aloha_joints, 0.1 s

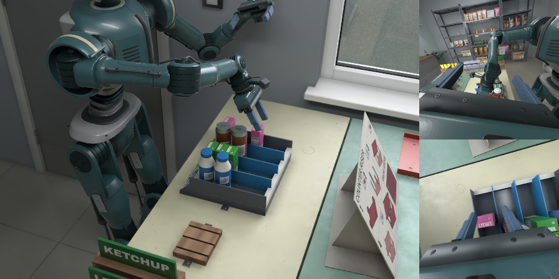R joints 93 -4 -110 84 -114 71 97, 492 91 169, 47 0 -88, 0 -100 0, 56. L joints 26 35 20 107 -56 96 -61, 389 249 433, 6 -100 -7, -93 -3 -36, 110. Torso joints 487. Base. Camera 881 -1291 1152, -31 74 -59, 93 37 -1
[0.454, 0.620, 0.342, 1.859, -0.974, 1.681, -1.063, 1.00, 1.631, -0.065, -1.926, 1.474, -1.990, 1.235, 1.688, 0.51, 0.487, 0.000, 0.000, 0.000]

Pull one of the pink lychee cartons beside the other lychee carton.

[0.454, 0.620, 0.341, 1.860, -0.975, 1.680, -1.063, 1.00, 1.616, -0.118, -1.937, 1.464, -2.028, 1.247, 1.745, 0.51, 0.487, 0.000, 0.000, 0.000]
